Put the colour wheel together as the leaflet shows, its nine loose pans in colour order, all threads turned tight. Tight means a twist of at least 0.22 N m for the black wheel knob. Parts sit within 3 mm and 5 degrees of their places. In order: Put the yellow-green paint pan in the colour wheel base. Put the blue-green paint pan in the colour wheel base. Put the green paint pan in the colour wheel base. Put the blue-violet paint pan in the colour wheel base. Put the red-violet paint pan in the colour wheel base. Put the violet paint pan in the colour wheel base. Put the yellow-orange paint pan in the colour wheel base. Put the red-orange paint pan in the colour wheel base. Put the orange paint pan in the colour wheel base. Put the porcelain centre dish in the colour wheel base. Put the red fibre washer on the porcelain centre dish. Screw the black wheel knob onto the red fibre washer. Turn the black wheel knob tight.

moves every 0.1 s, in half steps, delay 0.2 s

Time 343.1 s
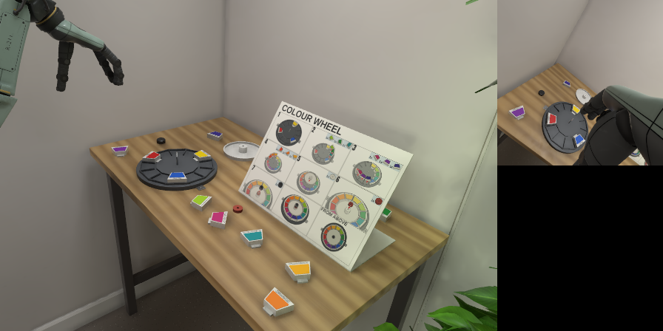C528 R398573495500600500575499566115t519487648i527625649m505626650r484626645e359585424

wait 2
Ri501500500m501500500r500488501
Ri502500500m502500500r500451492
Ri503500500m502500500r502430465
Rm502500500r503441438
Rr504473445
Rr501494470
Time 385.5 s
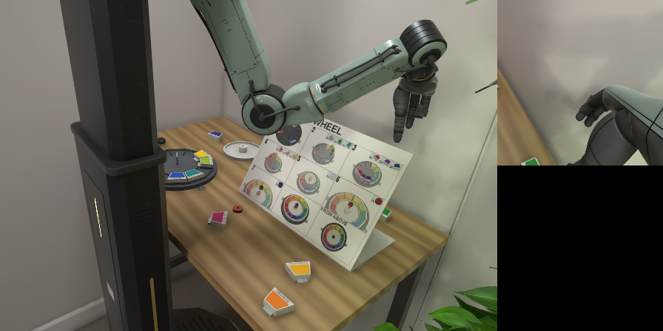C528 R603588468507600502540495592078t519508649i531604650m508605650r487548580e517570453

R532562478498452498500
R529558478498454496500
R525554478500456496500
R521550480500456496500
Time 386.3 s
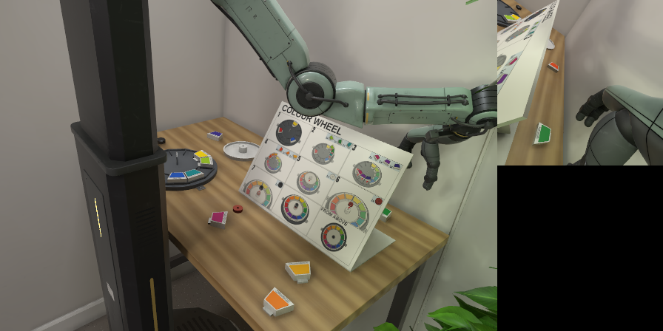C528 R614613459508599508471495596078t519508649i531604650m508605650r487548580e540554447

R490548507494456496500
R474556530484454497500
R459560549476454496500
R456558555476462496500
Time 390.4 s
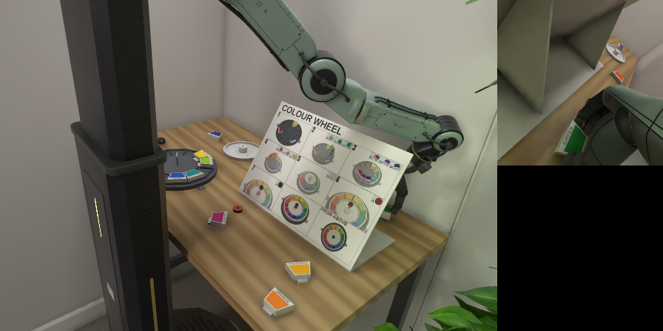C528 R603643470511599492423514563040t519525648i531587650m508582649r487549572e544553461

R500480500
Rt501513498m500495498r500501498
Rt501511498r500502499
Ri499494499m500496499
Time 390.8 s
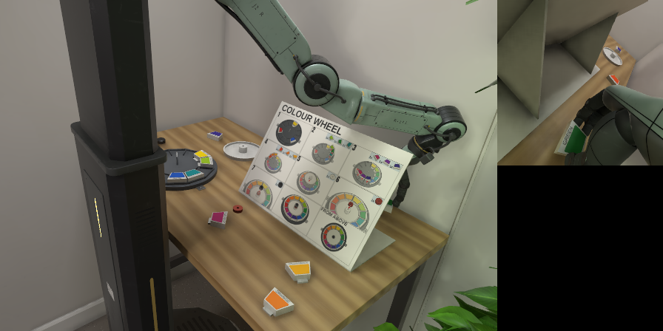C528 R603638470511599492423514563040t519525648i531587650m508582650r487550568e541555461

R500496502
R497482510500500496500
R490470523500502494500t501511498i499492498m500495498
R483470537499502490500t501506499i499494499m500496499
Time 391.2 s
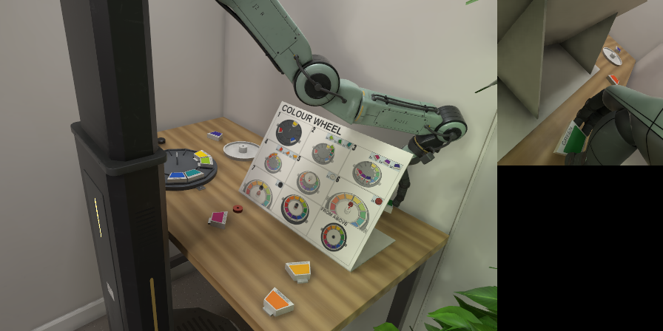C528 R603637471511599492423514563032t519531648i531584650m508580649r487552568e541555461

R477472550499502484500t499494502i500501501m500501501r500496512
R476476554499502484500t499496502i501500501m500501502
R482486535499502492500t499495502i501502501m500503502
Rt500504500i500498500m500498500r500500502
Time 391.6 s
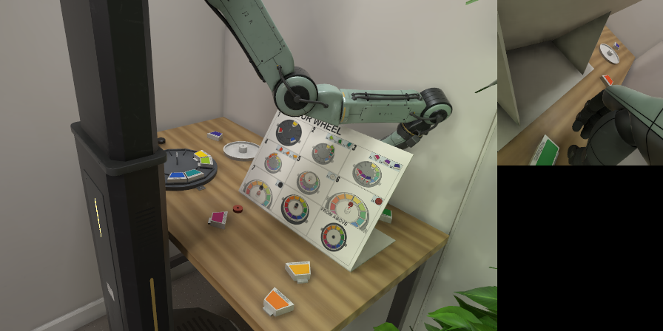C528 R599630481522597491426523564027t519532648i530580650m508578649r487548577e527565466

Rt500501500i500499500m500499500r500500501
Rt500502500
Rt501506499i500497499m500497499r500500499
Rt500500501i500501500m500501500r500501500
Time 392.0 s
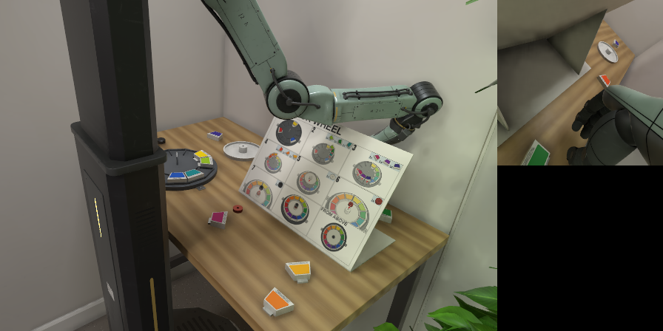C528 R599630482522597490427523564025t519534648i531579650m508577650r487548580e526566466

R500490506498502496500t500497500i500502500m500502500
R503472514497504488500t499486501i500512501m500513501r500500501
R502462524494504476500t500477500i500521501m500522501
R501462536490506467500t500476500i500523500m500522500
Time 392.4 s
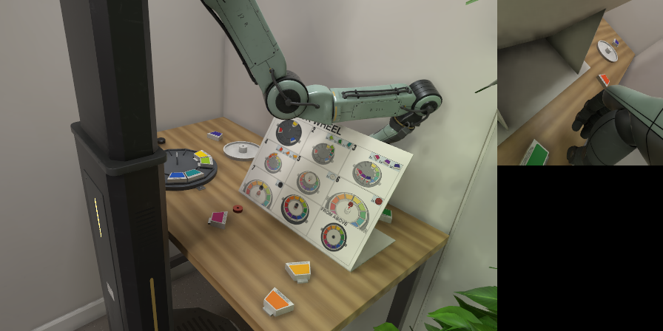C528 R599627484526596489429527565031t519531649i531582650m508580650r487549580e524567467

R500462528492504467500m500516500
R506458498500498478500m500508499
R516474471508496495500
R529508462509496513500
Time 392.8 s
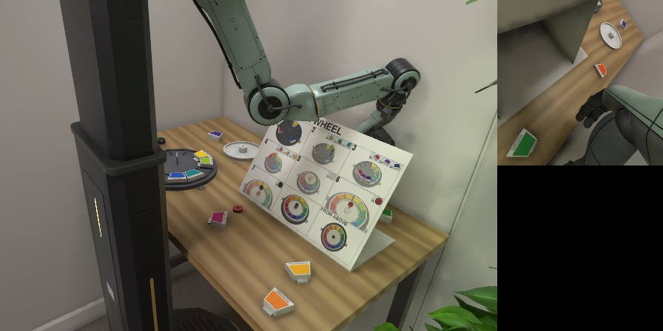C528 R600617488546587484438544565077t519508649i531604650m508604650r487548580e514572468

R537532463508498524500
R528540464504502526500
R507542461502506526500
R495544460502508526500
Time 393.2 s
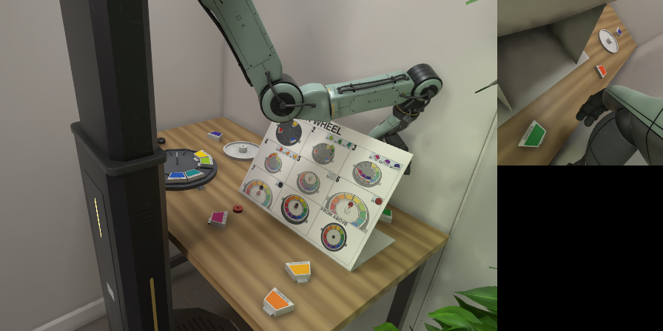C528 R606623479533594490432531566078t519507649i531605650m508605650r487548580e526566465

R491546459502508526500
R493548462502508522500
R494544474501506514500
R495534486499502508500
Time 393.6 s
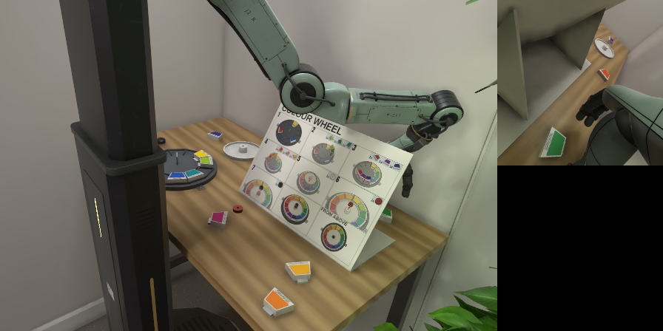C528 R604632472516598490431518570078t519507649i531605650m508605650r487548580e534561462

R496516496
R498504500500500500500
hold
hold
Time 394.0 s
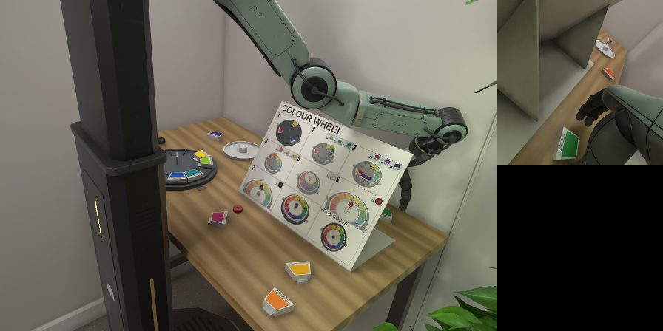C528 R603638469510599490431514571078t519507649i531605650m508605650r487548580e539556460

R502514500
R504526500
R502532500
R502530500
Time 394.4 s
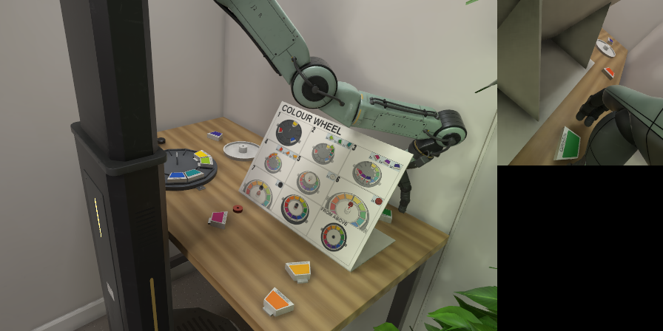C528 R603641469510599490431514571078t519507649i531605650m508605650r487548580e541555460

R500524500
R502514500
R498508500
hold
